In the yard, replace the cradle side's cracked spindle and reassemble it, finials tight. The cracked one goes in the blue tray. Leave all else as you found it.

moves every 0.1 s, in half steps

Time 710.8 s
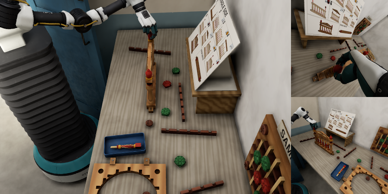C547 R496696550500600500559500419025t515526625i524566625m506566625r490543556l478542551e410660534

hold
R496496498500500500500
hold
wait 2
R497496500501480502500m500496499
R497496500501458502500t500505499i500498500m500498500
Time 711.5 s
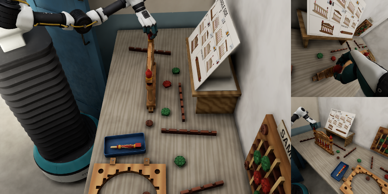C547 R496696550499600500565500424025t516526625i524566625m506566625r490543556l478542551e409661533

R497496500502430499500t500499500i500501500m500501500
R497496500502406499500t499497500i500503500m500503500
R497498500500392500500t499497500i500503500m500503500
R497498500500386500500
R497496502502384499500r500499502l500499501
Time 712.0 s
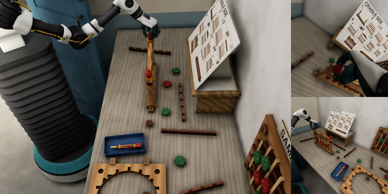C547 R496696549499600499600501500031t515523625i524570626m506569625r490543556l478542551e403677523

R497494502502384499500m500501500r500498504l500499504
R497494502502382499500
R497496502503384500500r500499504
R497496502503382500500t500501500l501500502
R494496502501384502500l501499502
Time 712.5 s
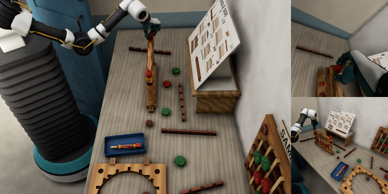C547 R496697549500600499550501587032t515523625i524570626m506570626r490541561l478540555e413675507

R494492502503402500500r500500502l501499503
R495492504503420500500r500500502
R496494501501434502500r500499503
R496494501501442502500r500500502l500500502
R497494500501464502500r500500502
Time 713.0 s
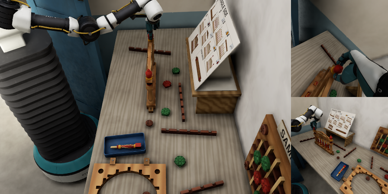C547 R496696550500600500488500599031t515523625i524570626m506570626r490541564l478539558e425656509

Rr500500502
hold
hold
R496496501500504497500t500506500i500494500m500495500
R496496501500508497500
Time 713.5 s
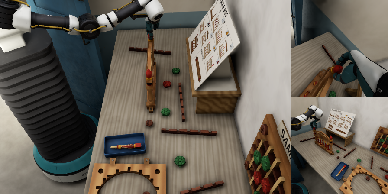C547 R496696550500600500487500599027t515525625i524567626m506568626r490540566l478539559e426653509

R496498501500518500500t500506500i500494500m500494500
R496496501500534500500t500504499i499498499m500498499
R496498498500556500500t501509498i499497499m500497498r500500499l501500499
R496498498500576500500t502513496i499495498m500495497r500500497l501500497
R496498501500588500500t502513496i499494498m500494497
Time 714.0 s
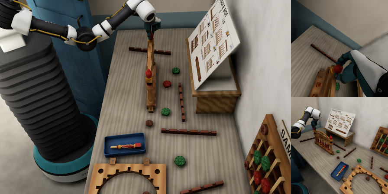C547 R496696549500600500532500595025t515528624i524567626m507568625r490540564l479540558e419668506

R496498501500596500500t502512497i499493498m499493498r500500497
R497496502500598500500r500500497l501500498
R498496501499600498500l501500498
R497496500499600498500m500493498r500500497l500500498
R497496500500602500500t502512497r500500497l500500498
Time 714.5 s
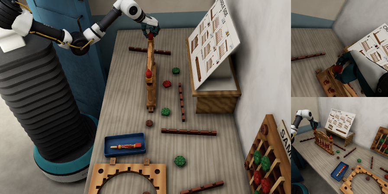C547 R496696550500600501594500535024t515528624i524567625m506567625r490540560l479540554e406679514

R497496500498600501500
R497496500497600500500r500501497l500501498
R497496500497600500500
R499496498497600500500
R499496498499596498500m500494498r500501499l500501499
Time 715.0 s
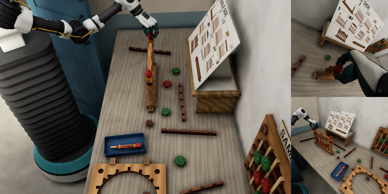C547 R496696550500600500586500450024t516527624i524566625m506566625r490541557l478541552e404672528

R499496498499588498500
R498496497500574500500
R498494497500540500500m500495498r499501499
R496494498500514500500
hold
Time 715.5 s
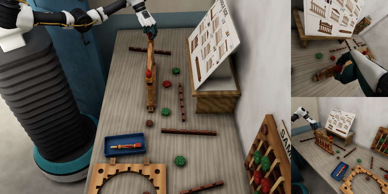C547 R496696550500600500558500419024t516526625i524566625m506566625r490542556l478541551e410659534

hold
R496496501500500500500
hold
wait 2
R497496500500496500500t500512497i499495499m500496499r500501500
R496496498500478500500t500506499i499498500m500498500
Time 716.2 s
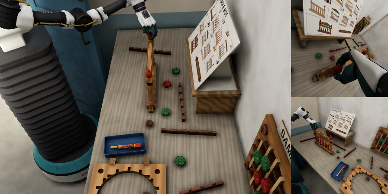C547 R496696550500600499558500419024t516526625i524566625m506566625r490542556l478541551e410659534

R496496498502458499500t500499500i500501500m500501500r500499500
R497496500503430500500t500497500i500502500m500502500r500499500
R497498500501406502500t499497500i500503500m500504500
R497498500500392500500
R497496500502386499500
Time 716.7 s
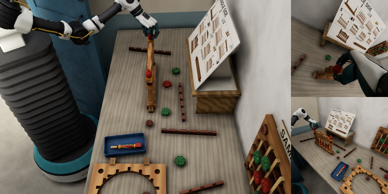C547 R496696549499600500596501471031t516523625i524569626m506569625r490542556l478541551e403674526

R497494502502384499500t499500500r500500503l500499501
R497496502502384499500
R497496502502384499500r500500504l500499501
R497496502502382499500l500500502
R497494502503382500500
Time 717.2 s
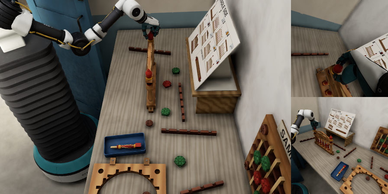C547 R496696549500600499574501567032t515523625i524570626m506570626r490542560l478540553e409677510

R496494501501384502500r500500502
R496492501503398500500r500499503l501500502
R495494504503420500500
R495496504501434502500
R496494501501442502500t500501500r500500502l500500502
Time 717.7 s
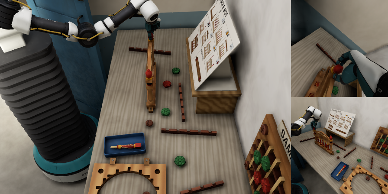C547 R496697550500600499502501600032t515523625i524570626m506570626r490541563l478540556e423661507

R496494501501464502500
R494494499r500500502
R494496499l500500502
hold
Rt499502500i500497500m500498500l501499502
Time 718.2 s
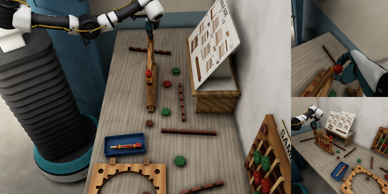C547 R496696550499600500486500599031t516524625i524570626m506570626r490541566l478540558e426653509

Rt499506500i500494500m500494500
R497496502500504500500i500494500
R497496500500514500500t500501500i500493500m500499500
R497498500499528498500t500506498i499498499m500498498
R497498500499546498500t501511497i499497498m500496498r500500498l500500498
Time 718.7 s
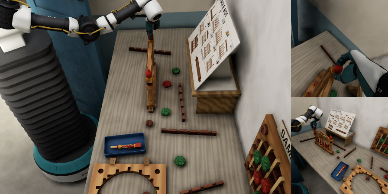C547 R496696550500600500496500600026t515525625i525565626m506568626r490541566l479539559e424658508

R497498500500566500500t502515496i498495497m500493497r500500497
R497496500502580499500t502512497i499494498l501500497
R497496500500590497500r500500497
R497496500499598498500r500500497l501501498
R497496500500600500500t501512497l500500498
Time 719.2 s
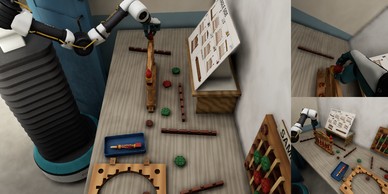C547 R496696550500600500562500578025t516527624i525566625m507568625r490540562l479540556e412676507

R497496500500600500500r500500497l500500498
R499496498500600500500l500500498
R499496498497600500500r500501497l500501498
R499496498497600500500
R499496498497600500500r500501498l500501498
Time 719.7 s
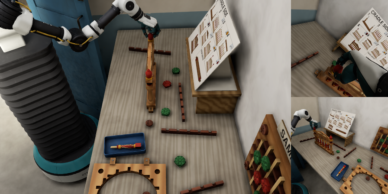C547 R496696550499600501600501500025t516527624i525566625m507568625r490541558l478541553e403678522

R498496497497600500500
R498496497499598498500
R498494497499592498500t499512497r500501499l500501499
R498494497499584498500
R498494497499558498500
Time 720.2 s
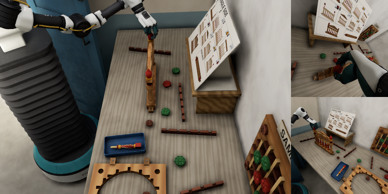C547 R496696550500600500567500426025t516526624i525565625m507567625r490542557l478542551e408663533

Rr499501499
R495494497
R495494497501500502500
hold
hold
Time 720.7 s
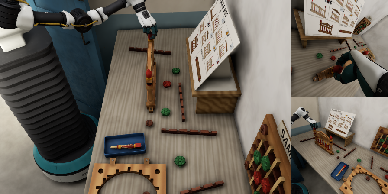C547 R496696550500600500558500419025t515526625i524565625m507566625r490543556l478542551e410660534

R496496501500500500500
hold
hold
hold
R496496498500480500500t500509498i499496499m500497499
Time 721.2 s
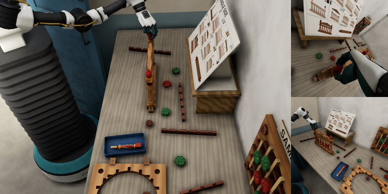C547 R497696550500600500558500419025t515526625i524565625m507566625r489543556l478542551e410659534

R496496498500458500500t500503500i500499500m500499500
R496496498501430502500t500499500i500501500m500501500
R496496498501406502500t499497500i500503500m500504500
R496498498500390500500m500503500
R496498501502384499500m500502500
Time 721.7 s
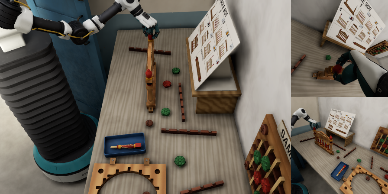C547 R496696549499600500595501469031t516523625i525568625m507569625r489543556l478542551e404674526

R497496502502382499500
R497494502502382499500
R497496502502382499500
R495496504502380499500
R495494504503380500500
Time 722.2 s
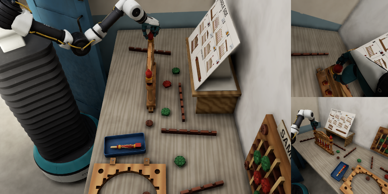C547 R496697549500600499575501566032t515523625i525569625m507570625r489543556l478542551e409677510

R496494501503382500500
R496492501503398500500
R495492504503420500500
R495494504503432500500m500499500
R496494501503442500500i500501500r500499502l500499501
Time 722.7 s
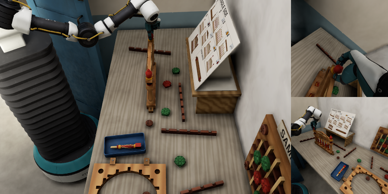C547 R496697550500600499502501600031t515523625i525568625m507570625r489543556l478542551e423661507

R497494500500464500500t500501500m499500500r500499504l501498503
Ri499501500m500501500l501498506
R496496501500498500500r500499506l501499503
Rl500500502
Rt500502500i500499500m500499500r500499505l500499504
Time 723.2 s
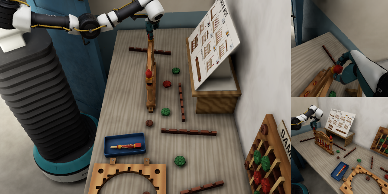C547 R496696550500600500485500599031t515523625i524570625m506570625r490541562l478540555e426653509

R496496501500502500500t500506500i500495500m500495500r500499504
R496496501500504500500l501499503
R496496501500514500500t500501500i500495500m500495500r500500501
R497496500499528498500t500504499i500499500m500499500
R497496500499548498500t501509498i499498499m500498499r500501498l500500499
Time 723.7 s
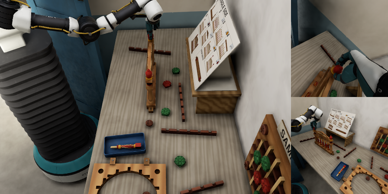C547 R496696550500600500495500600027t515525625i524566626m507567626r490540566l479539559e424658508

R496498498500568500500t501514497i499496499m499496498r500500497l501500497
R496498501502582499500t501512497m499495498
R496498501500596500500t501509498r500500497l501501497
R498496501500606500500t501509498i499494498m500494498r500500497l501500497
R498496501500610500500t501510498
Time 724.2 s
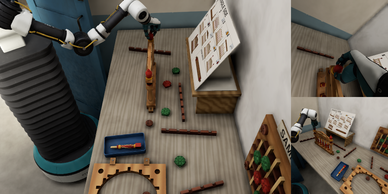C547 R496696550499600500565500576025t515527625i524567626m506568625r490540562l479539555e411676508

R497496500499610498500t501511497i499493498m500493498r500500497l500500498
R497496500497612500500t501512497l500500498
R499496498497612500500r500501497
R499496498497612500500l500501498
R498496497499610498500t503510498i498495499m500495498r500501498
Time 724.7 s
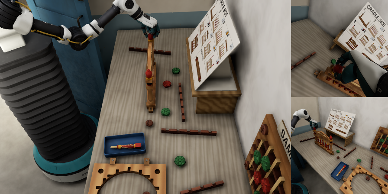C547 R496696550499600501599501487024t513527624i524566625m506567625r490541558l479539552e403677523

R497496500499608498500t505509498r500501498
R498496501497602500500t507510497i498493498l500501499
R500494503497568500500t508512497i499492498r500501499
R500494503499530498500t509512497m500499500r500501499l500501499
Ri499493498r499502499l500501500
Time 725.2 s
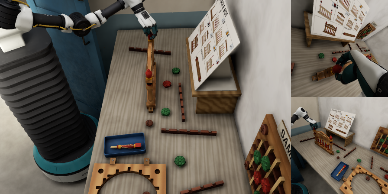C547 R496696549500600499568499427023t511527624i524566625m506565624r490542556l478541551e408664532

Rt509513497
hold
R497496500500500500500
hold
R498496501
hold
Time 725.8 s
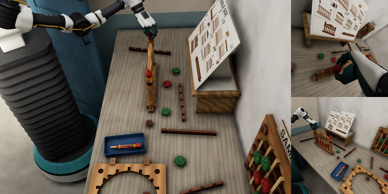C547 R496696549501600499568499426023t512527624i524567625m506565624r489543556l478542551e408664532

R498496501500496500500t506509499i499495499
R500496503501478502500t502503500i500498500m500499500
R502496503501456502500t500499500i500501500m500501500
R501498504501424502500t500497500i500503500m500504500
R498498504501400502500t500497500i500504500m500504500
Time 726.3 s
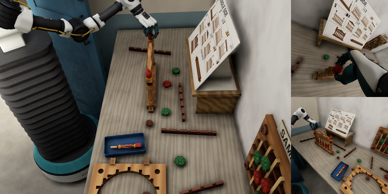C547 R496697550499600500591501458029t512524624i524569626m506568625r489543556l478542551e405670529

R496498501500388500500i500503500
R497496500502388499500m500501500
R497496500502388499500t501499500m500501500r500498502l500499502
R496494501502388499500t502499500r500497504l501498503
R496496501501386502500m500502501r500498507l501498506
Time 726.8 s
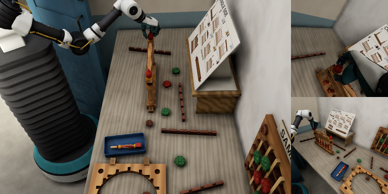C547 R496697550500600499584500554033t513522625i524571626m506570625r490541559l478540553e406679514

R496496501501388502500t502500500r500500505l501499503
R496496501501388502500r500500504
R496494501503398500500l500500502
R497492500503434500500r500500502
Rr500500502
